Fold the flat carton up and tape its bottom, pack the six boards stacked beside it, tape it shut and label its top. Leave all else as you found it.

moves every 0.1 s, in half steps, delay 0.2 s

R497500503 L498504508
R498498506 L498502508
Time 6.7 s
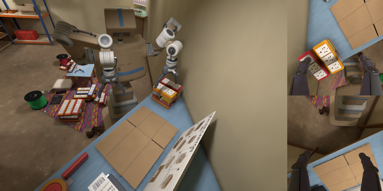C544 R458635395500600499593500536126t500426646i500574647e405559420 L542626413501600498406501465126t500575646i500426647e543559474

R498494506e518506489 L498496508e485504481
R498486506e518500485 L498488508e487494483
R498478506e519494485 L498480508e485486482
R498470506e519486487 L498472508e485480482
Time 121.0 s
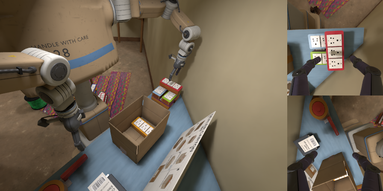C544 R444616316500600500463500593095t500444646i500555646e421521275 L560631442492599506563500578077t500547646i500453647e533533471

hold
L496508501t500501500i500499500
L496522501
L496534501
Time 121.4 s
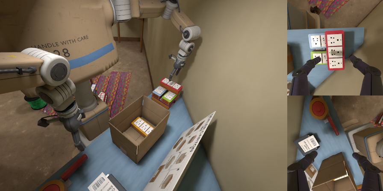C544 R444616316500600500463500593095t500444646i500555646e421521275 L560631442492599506563500578077t500547646i500453647e534533470

L496542501502500501500i500499500
L496544501
L496540501
L496530501
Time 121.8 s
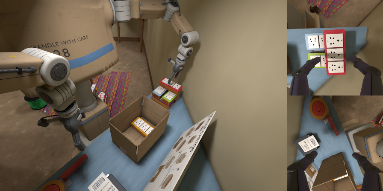C544 R444616316500600500463500593095t500444646i500555646e421521275 L560639442491599507563500578079t500548646i500453647e536535467

L497520501
L497510501
L496504499
hold
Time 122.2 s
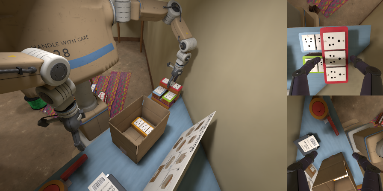C544 R444616316500600500463500593095t500444646i500555646e421521275 L560646442491599507563500578079t500548646i500453647e537538464

hold
hold
Lt500490500i500510500
Lt500493500i500511500
Lt500497500i500504500
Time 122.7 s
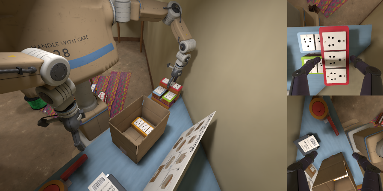C544 R444616316500600500463500593095t500444646i500555646e421521275 L560647442492599507563500578079t500548646i500453647e537538463

Lt500496499i500506499
Lt500484498i500523496
Lt500473494i500539489
Lt500470493i500543487
Lt500469493
L498490499t500472494i500540488
L496480499t500474495i500538490
L495464496t500476495i500536491
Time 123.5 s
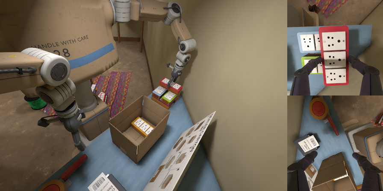C544 R444616316500600500463500593095t500444646i500555646e421521275 L560647442491599507563500578065t500541646i500459646e537538463

L496448492t500477496i500534492
L490436478i500533492
L479432460t500478496
L470436436502500501500
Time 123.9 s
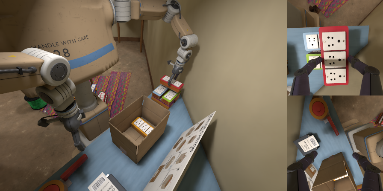C544 R444616316499600500463500593095t500444646i500555646e421521275 L559639441492599507563500578065t500541646i500459646e536536466

L460444416503502503500
L454448401
L449452398501502503500
L446452399501502504500e523466415
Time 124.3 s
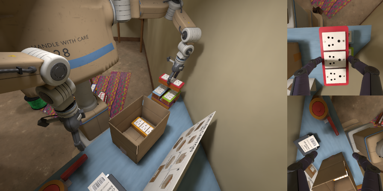C544 R444616316499600500463500593095t500444646i500555646e421521275 L554628428492599508564499577066t500541646i500459646e538532463

L444452398501502504500e518454403
L446454401501502503500e512462403
L440454399e503462398
L437460400501500503500e496460396
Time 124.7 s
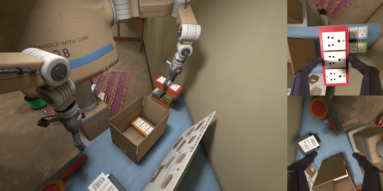C544 R444616316499600500463500593095t500444646i500555646e421521275 L542617403490599510565499576066t500541646i500459646e543525446

L436468404501500503500e489472398
L433476407501500504500e483484402
L428486410501500504500
L426494411501500504500
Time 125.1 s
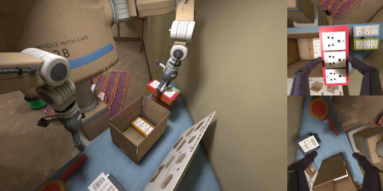C544 R444616316499600500463500593095t500444646i500555646e421521275 L529610381489599511565499576066t500541646i500459646e542517424

L425496413503500505500
L425496413503500505500e453502403
L425496413503500505500e441492403
L429496419e437494415
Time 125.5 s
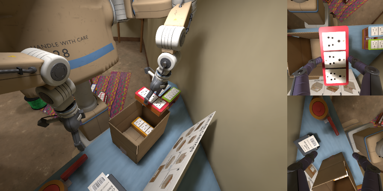C544 R444616316499600500463500593095t500444646i500555646e421521275 L515609364486598513565499576066t500541646i500459646e536518402

L434496424501500503500
L449498442
L464498461499500502500
L481496481
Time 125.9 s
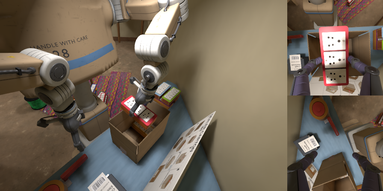C544 R443616315500600500463500593095t500444646i500555646e421521275 L498609343483597516565499576066t500541646i500459646e522517383

hold
hold
hold
hold
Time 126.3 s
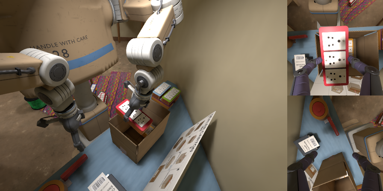C544 R443616315500600500463500593095t500444646i500555646e421521275 L495609339483597516565499576066t500541646i500459646e517518378

hold
hold
L500498506
hold
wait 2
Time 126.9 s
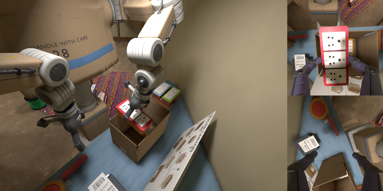C544 R443616315500600500463500593095t500444646i500555646e421521275 L495609340483597516565499576066t500541646i500459646e517518378

L499504502499502502500
L497514501
L497528501
L497542501
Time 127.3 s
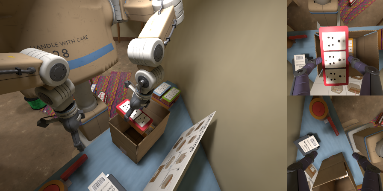C544 R444616315500600500463500593095t500444646i500555646e421521275 L495610340482597516566500575066t500541646i500459646e518519378

L499556502497502497500
L497568503496502494500
L496580505492500491500
L496586507490500491500
